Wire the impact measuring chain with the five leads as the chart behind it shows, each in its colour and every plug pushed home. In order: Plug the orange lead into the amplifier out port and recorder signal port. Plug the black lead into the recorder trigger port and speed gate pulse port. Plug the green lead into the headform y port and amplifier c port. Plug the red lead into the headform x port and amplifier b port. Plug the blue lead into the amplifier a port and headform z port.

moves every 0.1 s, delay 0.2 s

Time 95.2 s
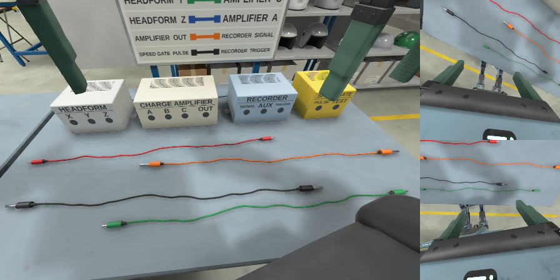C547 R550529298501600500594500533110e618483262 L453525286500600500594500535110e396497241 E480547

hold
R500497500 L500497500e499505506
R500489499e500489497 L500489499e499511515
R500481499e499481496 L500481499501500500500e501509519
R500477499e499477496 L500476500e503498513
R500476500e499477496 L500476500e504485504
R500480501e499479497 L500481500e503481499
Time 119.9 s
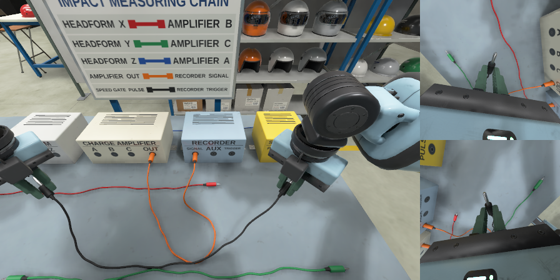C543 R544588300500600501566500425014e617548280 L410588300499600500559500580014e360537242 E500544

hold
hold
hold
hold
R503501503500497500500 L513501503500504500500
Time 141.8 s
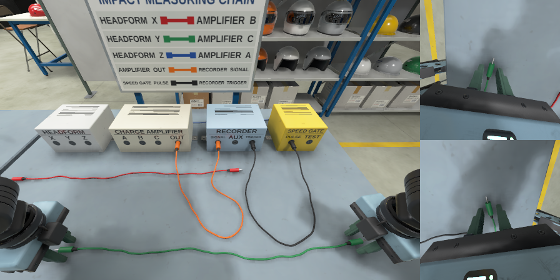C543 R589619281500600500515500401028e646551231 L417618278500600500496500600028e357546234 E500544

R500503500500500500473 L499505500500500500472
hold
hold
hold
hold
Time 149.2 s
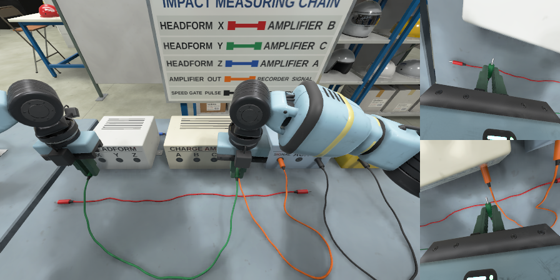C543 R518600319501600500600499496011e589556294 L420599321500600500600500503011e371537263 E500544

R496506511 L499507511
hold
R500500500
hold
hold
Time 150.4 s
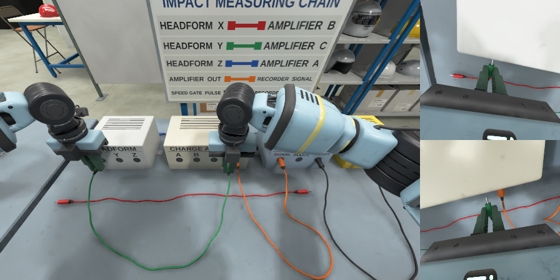C543 R515604325500600500600500499011e586557295 L419603327500600500600500500011e372539266 E500544

R482509503 L519508501
R485506504500499501500 L515506502
R490505506e491498501 L510504504
R495502507 L505502506
R499500507 L502501507
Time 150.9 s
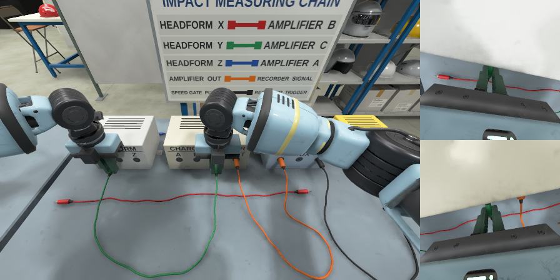C543 R506608327500600500600500501011e577559296 L429607328500600500600500500011e378539272 E500544

R500501508 L500501508
R500500510 L500500510
R500500512 L500500513
R500500515 L500500515
R500500512 L500500513
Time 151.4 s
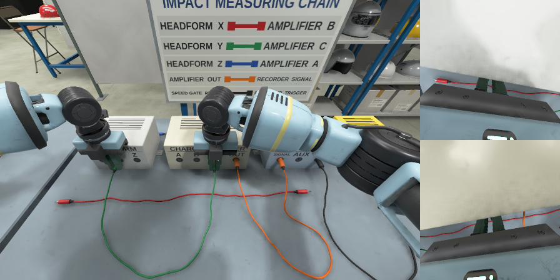C543 R506608332500600499600500501011e574558297 L429607332500600499600500500011e380539276 E500544

hold
hold
hold
R500500504 L500500505
R500500502 L500500503
R500500500 L500500501
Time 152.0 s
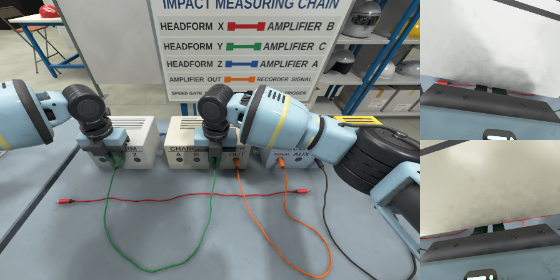C543 R506608334500600499600500501011e573558298 L429607334500600498600500500011e382540277 E500544

R500500498 L500500499
hold
hold
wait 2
L500499498
hold
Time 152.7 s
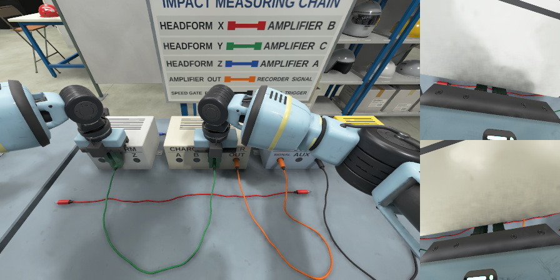C543 R506608332500600500600500501011e574558297 L429607333500600500600500500011e380540275 E500544

hold
R500500499
R500500500500500500517 L500499499500500500518
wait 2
L500500500
R500498499499501500500 L500499499500499500500
R500490494500503500500 L500490494500497500500
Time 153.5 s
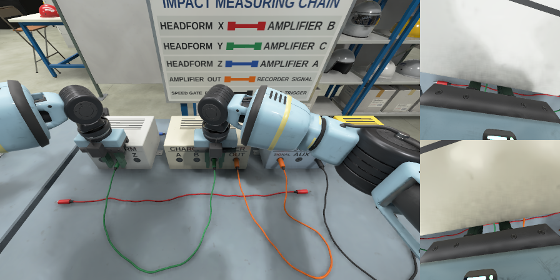C543 R506608333500600500600500501028e574558297 L429607333500600500600500500029e380540275 E500544

R501480489500506500500 L499480489500494500500
R506473484500510500500 L497474484500490500500
R512472483500513500500e508495501 L494473481500486500500e489487486
R517481486500516500500e519491498 L493481485500484500500
R520491490500517500500 L493491490499483500500
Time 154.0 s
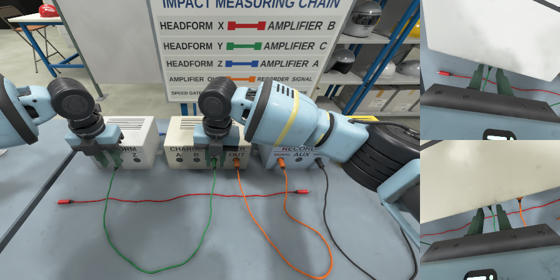C543 R507601328500600500600500491028e576555297 L429600329500600500600500509029e378537272 E500544

R524497494499517500500 L492498493499482500500
R526501495499517500500 L490500493500482500500
R528502496500517500500 L489501493500482500500
R529503496500517500500 L489502494500482500500
R529503496499518500500 L490503494500482500500
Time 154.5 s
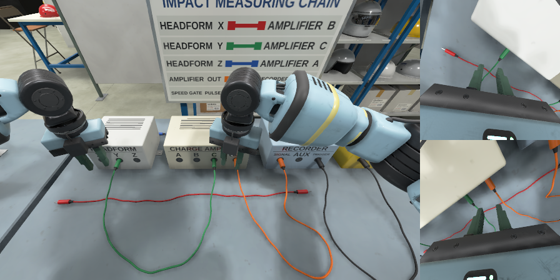C543 R519596323500600500591500458028e591554293 L424595322500600501590500544029e372535265 E500544

R528503496499518500500 L490503494499482500500
R526502496500517500500 L490502494499482500500
R525503496500517500500e522499489 L490502494500482500500e494499491
R524503496500517500500 L491503495500482500500e495499492
R524502496500518500500 L491503495500482500500e495501492
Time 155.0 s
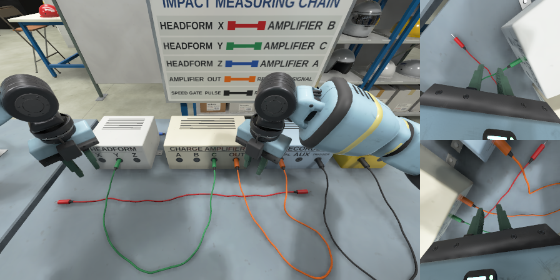C543 R533597321499600500575501434028e602556288 L419596319500600500572500569029e369536261 E500544

R524502497499518500500 L490502495500482500500e495502492
R524502497499517500500 L490502495500482500500e495500491
R524503496500517500500 L490503494500482500500
R524504496500517500500 L491504494500482500500
R524504496500517500500 L490504494500482500500
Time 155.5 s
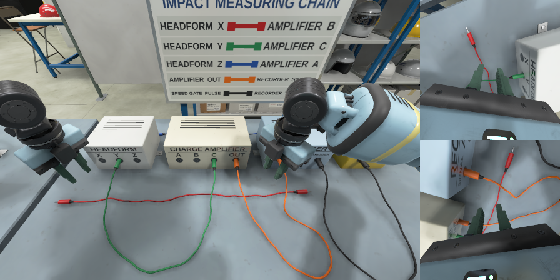C543 R547599318499600500546501411028e615557280 L413598316500600500542500591029e366536255 E500544

R524506497500518499500 L488505493500482500500
R529511496500517499500 L481510489500483500500
R534515495500516500500 L475515486500484500500
R531515495500513500500 L476515486500486500500
R523512496500509500500 L481513489500490500500
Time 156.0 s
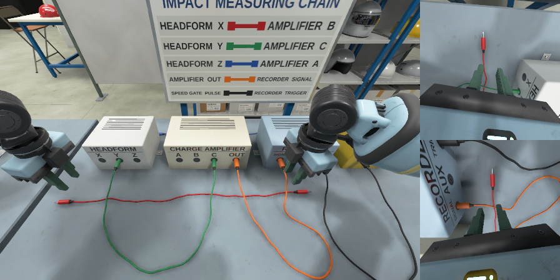C543 R562603316500600501515501401028e626558270 L405602312500600500510500600029e361540247 E500544

R512507498500505500500 L489508494500495500500
R504503500
L500500500
hold
hold
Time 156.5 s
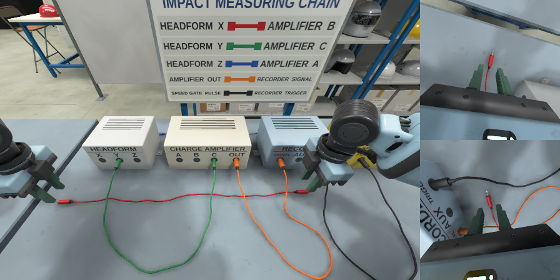C543 R570607315500600501503501400028e629559265 L399606308500600500497500600029e359542242 E500544

hold
hold
L500500501
hold
L500500501
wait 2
R500509500499500500500 L499510500500498501500
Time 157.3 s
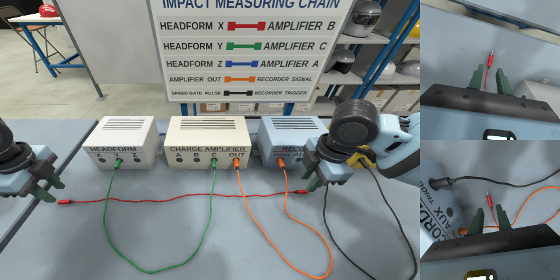C543 R570607315500600501504501400028e629559266 L399606308500600500497500600029e359542242 E500544

R500519500499499500500 L499520500500497501500
R500524500 L499525500
R501523501e500506498 L499524500500499500500
R501519501e500504499 L499519500
R500514500 L500513500
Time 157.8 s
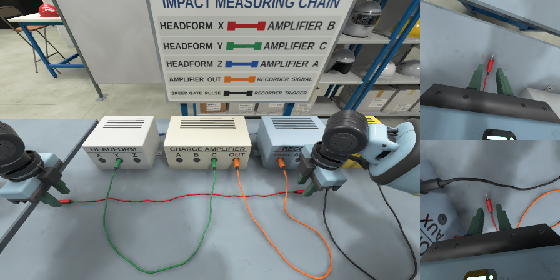C543 R570616315500600500505500400028e629562265 L398616308499600500494500600029e360544244 E500544

R500507499 L500507500
R500502500
L500503500
R500502500499500500472 L500503500500500500472
hold
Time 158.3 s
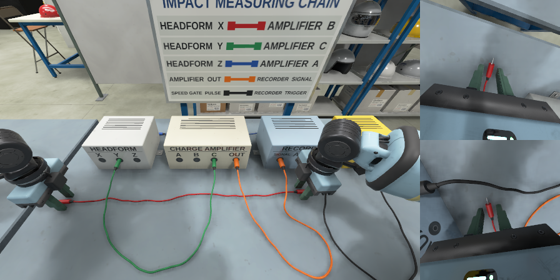C543 R570619315500600500505500400028e629563265 L398618308499600500494500600029e360545245 E500544

hold
hold
R500500500 L500501501
R499491499500498500500 L501492500500501500500e500495500
R497478497500497500500 L503480498500503500500e499493497
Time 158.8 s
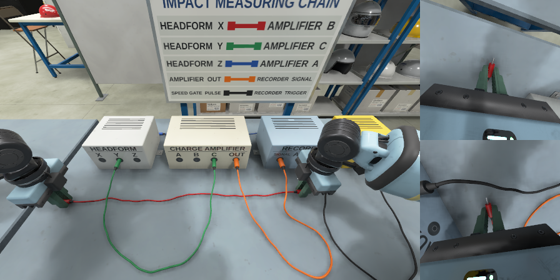C543 R570619315500600499505499400011e628563265 L398618308500600500494500600011e360545244 E500544

R497465494501495500500 L505467494500505500500e498493494
R498459490500494500500 L507460491500506500500e496492492
R501455484500495500500 L510456487500506500500e499492491
R504453479500497500500 L513454483500504500500e499492492
R508453474499497500500 L515453480499503500500e499491493
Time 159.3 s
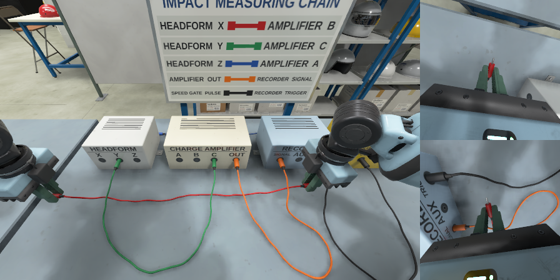C543 R569604312500600500512500401011e630558265 L401604305500600501502499600011e359542242 E500544

R509453472499497500500 L517453478499503500500e500491496
R509454472499497500500 L517454478499503500500e500490497
R509454472499497500500e509474486 L517454478499503500500e502487500
R510453472499497500500e509468484 L517453478499504500500
R510453472500497500500 L517454478499504500500
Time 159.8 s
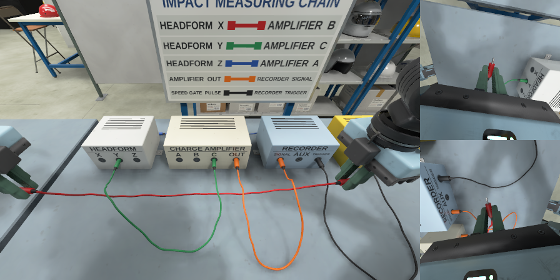C543 R574576296500600500518500402011e636544258 L410576293500600500509500600011e359535238 E500544

R509454472500497500500 L517454478500503500500
R509455473499497500500e504471483 L517455479500503500500
R508459476499497500500e504470482 L515459481499503500500
R507463478499498500500e502477485 L513464483499502500500e507486511
R504470481499497500500e499479489 L512469487499503500500
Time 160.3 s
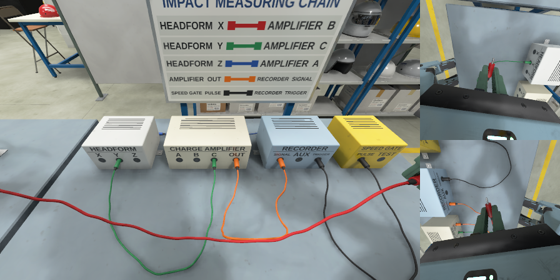C543 R578551282500600500524500403011e639530249 L419552281499600501515499599011e361526240 E500544

R495476488500493500500e496482498 L509477493499508500500
R485487497500488500500e491485510 L505488501500512500500
R473506511500485499500e487490522 L499506512500515500500
R466520521500484500500 L494519520500517500500
R463526525500483500500 L492525524500518499500
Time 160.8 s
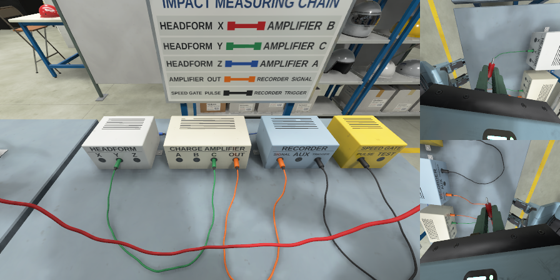C543 R573543279500600500539500408011e636522251 L422543280499600500532500595011e363522245 E500544

R463527524500483501500 L491526524500519500500
R462527524500483501500 L491526523500519500500
R463527524500483501500 L492526523500518500500e499508502
R463527524501483500500 L492526522501518500500e499507501
R463527523501483500500 L492526521501519500500e499508502
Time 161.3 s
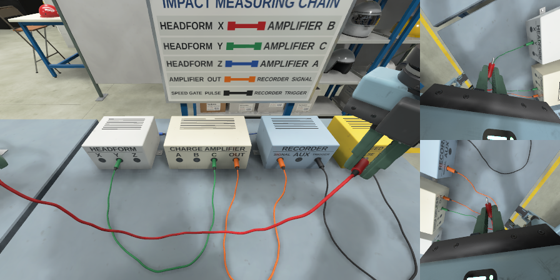C543 R555556290500600499564499423011e627522266 L418555291500600500559501580011e363528246 E500544

R463528522501483501500 L492526520500518500500
R463529522500484501500 L492527520500518500500
R463530522500484501500e469512524 L492530521501518500500
R463531521501483501500 L491532521501519500500
R463532519501483500500 L491533520500519500500
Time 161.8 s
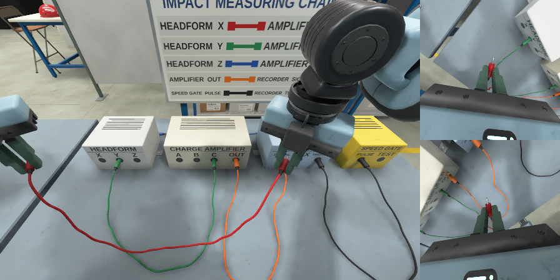C543 R533573303500600499586499449011e607529285 L413572304500600500585500553011e363533249 E500544

R463533518501483500500 L491532519500518500500
R463534519501483501500 L491533518501518500500
R464534519500483501500 L492532517501518500500
R466532518500484501500 L493531517500518500500
R469529518501486500500e469512508 L493528517500516500500
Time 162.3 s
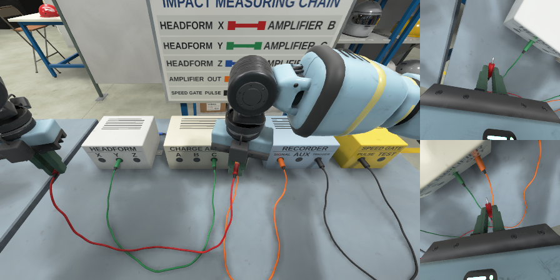C543 R514590313501600499598499479011e588538295 L409590314500600500598500521011e363539252 E500544

R477524519501489500500 L495522517501511500500
R484518519501493501500 L496517518501507500500
R489514518500496501500 L498514518500505500500
R492510516500497500500 L499511516500504500500
R496506510 L499506509
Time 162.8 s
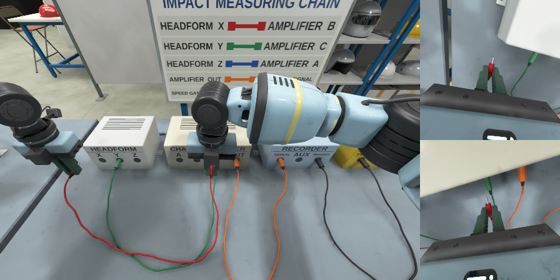C543 R502602323500600499600500497011e575545298 L406602323500600500600500501011e366543258 E500544

hold
hold
hold
hold
hold
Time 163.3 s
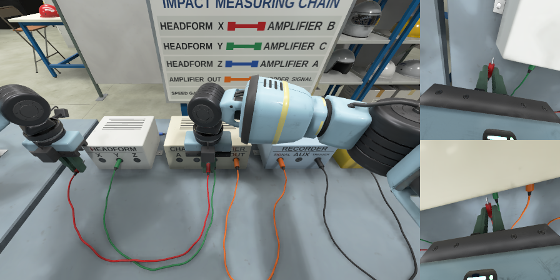C543 R501604325501600500600499499011e573546298 L406603326500600500600500499011e367543259 E500544

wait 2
R492503501 L508503501
R485507502500499500500 L515506502500499500500
R482509502 L519509502
R483508503501499500500 L518508501500499500500
R486506504 L515506503500499500500
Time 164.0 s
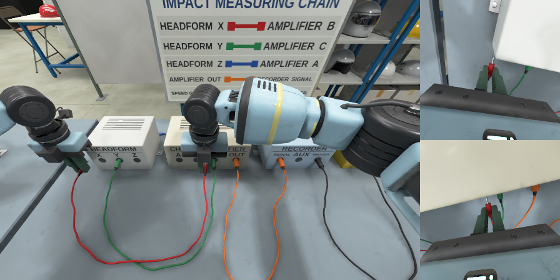C543 R497606326501600499600499500011e568547298 L410605326500600500600500500011e369544262 E500544

R491504505 L510504505e507498510
R496503506 L505502506
R499501507500500501500 L501500507
R499499508 L500500508
R499500510 L500500509
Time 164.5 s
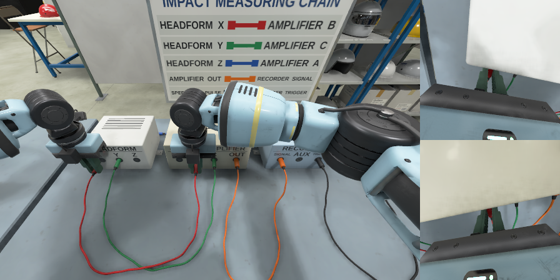C543 R492608328501600500600499500011e563548298 L416607328500600500600500501011e372543266 E500544

R500500512e493497500 L500500512
R500500515e493496500 L500499515
R500500512 L500499513
R499500510
hold
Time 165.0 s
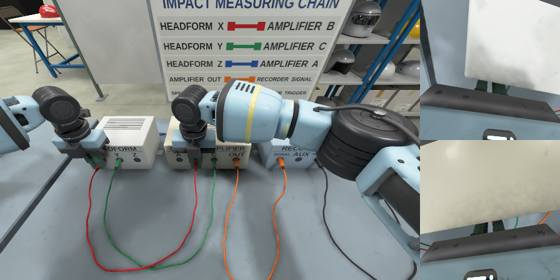C543 R492608333501600499600499500011e560548299 L416607333500600498600500501011e374544270 E500544

hold
R499500504 L500500505
R499500502 L500500503
R499500500 L500500501
R499500498 L500499499
hold
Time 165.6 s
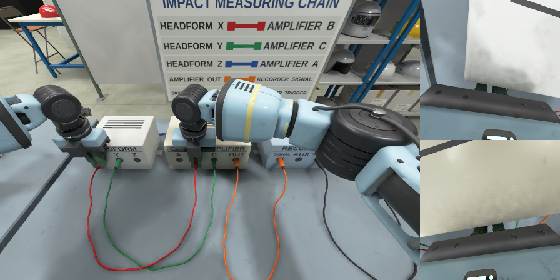C543 R492608333501600500600499500011e560548298 L416607333500600499600500501011e374544269 E500544

L500499499
hold
hold
R500500499 L500499500
R500500500500500500517 L500499500500500500518
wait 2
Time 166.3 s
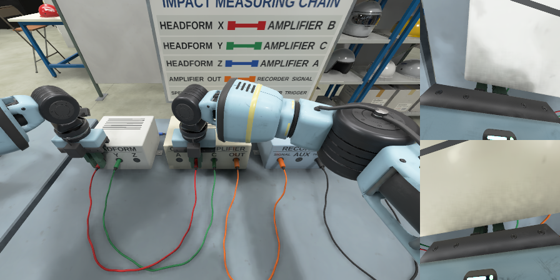C543 R492608333500600501600500500012e561548298 L416607333500600500600500501011e374544269 E500544

R500500500
R500498499 L500499499
R500490495 L500491495
R501481490 L500481489
R504473484 L502472483
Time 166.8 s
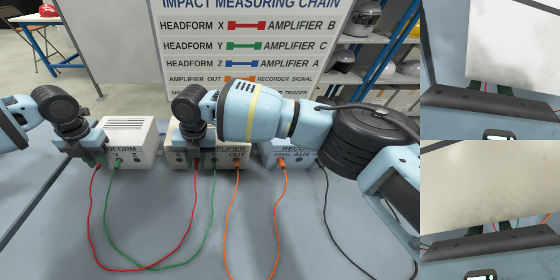C543 R492607333500600500600500500028e561548298 L416606332500600500600500501029e374544268 E500544

R510470480 L503469478499499500500
R522473479499506500500 L506473478499493500500
R534478479499513500500e538486497 L507481480500488500500
R542483479500516500500e547487493 L510486482500486500500e495492494
R546487479500516499500e549491490 L510487481499485500500
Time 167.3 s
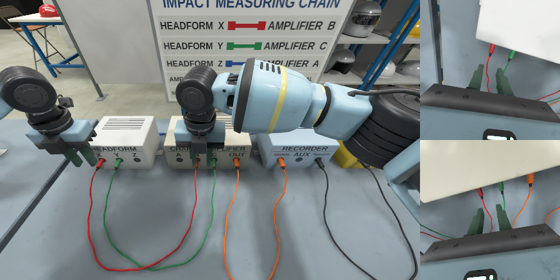C543 R501592322500600500600500491028e574540298 L418592322500600501599500510029e369539262 E500544

R548489480499515500500e549495487 L511488481500485500500
R548490480499515500500e548496484 L511490480500485500500
R548488480499516500500e548493480 L511489481500485500500
R548489480499516499500 L511489481499485500500
R548489480499516499500 L512489481499485500500
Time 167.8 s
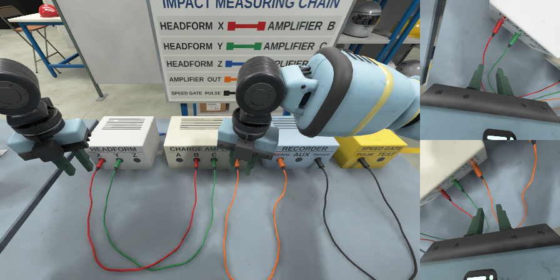C543 R526586311500600501593501463028e600536290 L424586311499600501593500538029e368536259 E500544

R548489480500516500500 L512489481500485500500
R548489480500516500500 L511490480500486500500
R548489480499515500500 L511490480500486499500
R547489480499515500500e538497461 L511489481500485499500e499499498
R545489481499515499500e534497459 L511490481499486500500e500492499
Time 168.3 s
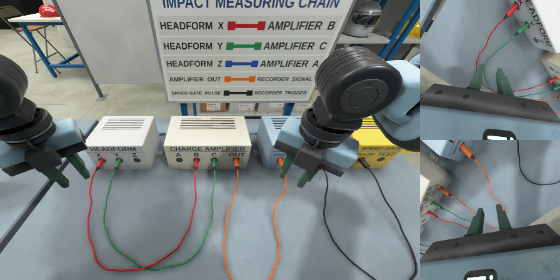C543 R549580301500600501580501440028e619535277 L429580302499600501581500559029e367534258 E500544

R539491483499513499500 L510491484499488500500
R531493487500510500500 L507493488500490500500
R517496493500506500500 L504497493
L501499498
L500500501499500500500
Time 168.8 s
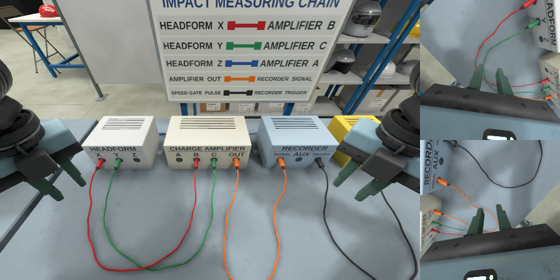C543 R569575292499600501564501423028e636535256 L434575293500600501565500576029e367531257 E500544

hold
hold
L500500499
B501497500
B504492500
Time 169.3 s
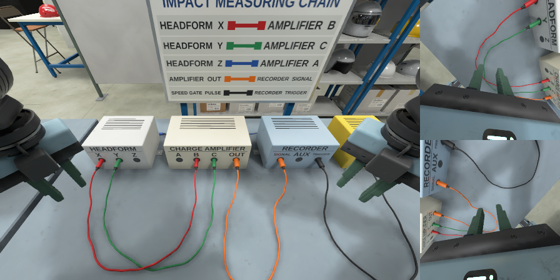C543 R569575292500600500563501423028e636535256 L435575293500600500565500576029e367531257 E500544

B507487500
B509482500
B512477500
R501500500 B514473500
B516469501
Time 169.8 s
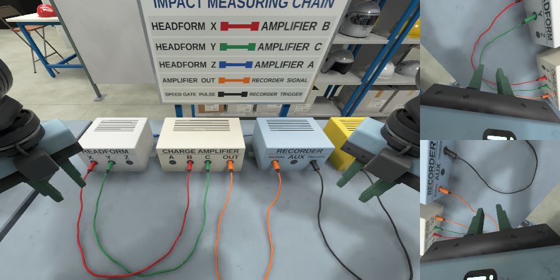C543 R569575292500600500563500423028e635535256 L435575293500600500565500576029e366531257 E500544

B517467501
B518465500
B519464500
B519463500
B519464501
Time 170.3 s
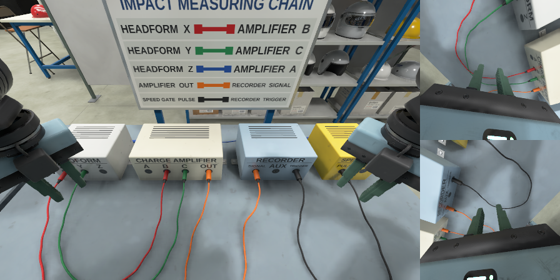C543 R569575292500600500563501423028e636535256 L434575293500600500565500576029e368531257 E500544

B518465500
L499500500 B517467500
B516470500
B514473501
B511477500
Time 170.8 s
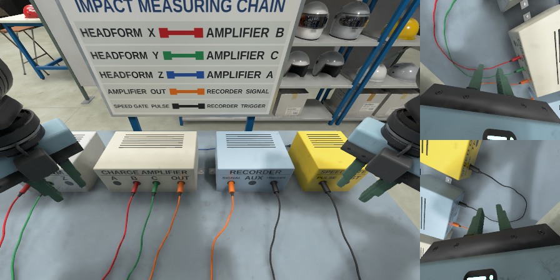C543 R569575292500600500563501423028e634535255 L434575293500600500565500576029e366531256 E500544

B509482500
B507488500
B504493500
hold
hold
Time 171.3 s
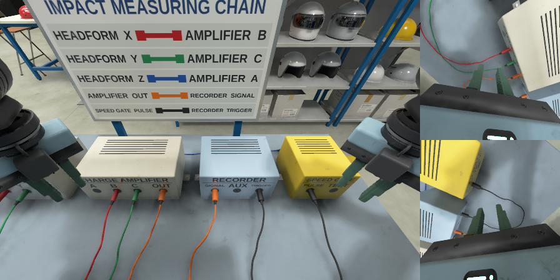C543 R569575292500600500563501423028e635535256 L434575293500600500565500576029e367531257 E500544

R500497512500504500510
R502496527500508500528
R503495541500512500500
R504493550500516500525
R504493554500518500500
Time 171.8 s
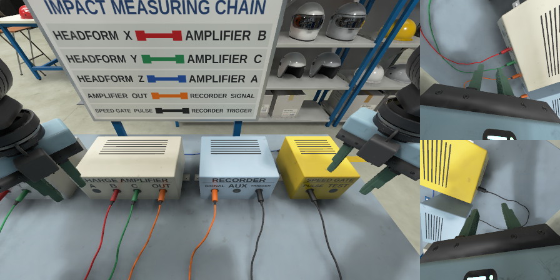C543 R570574300500600500557500418056e635535258 L434575293500600500565500576029e367531257 E500544

R503495555500518500510e478492525
R503500556500517500500
R503504556500517500500
R502512555500517500500
R501517554501517500500
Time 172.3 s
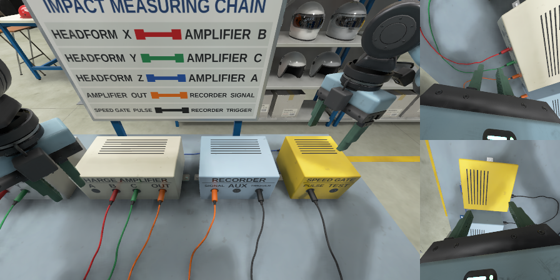C543 R572572332500600499525499403080e621532275 L434575293500600500565500576029e368531257 E500544

R501520549501514500500
R501520543501510500500e470506522
R501519535501507500500e473504518
R501516527501505500500
R501510515501503499500
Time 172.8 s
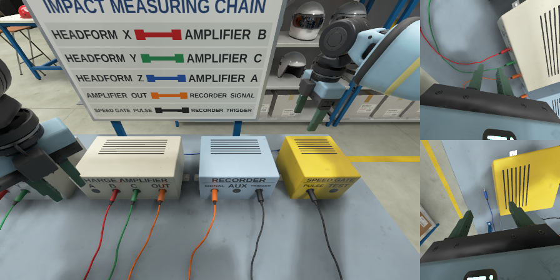C543 R573582356500600499502499400080e605536287 L434575293500600500565500576029e367531257 E500544

hold
R500500501501500500500
hold
hold
R495505506498500500481
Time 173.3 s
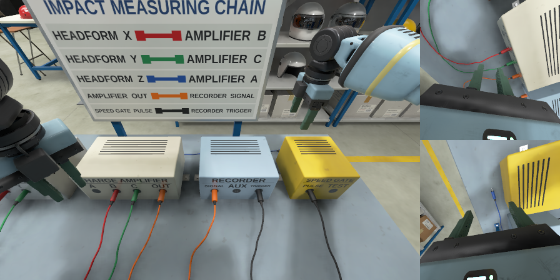C543 R574585360500600500499500400080e602537289 L434575293500600500565500576029e367531257 E500544

R491512511497500500476
R491521509
R495526504499500500500
R499529500
R500530499
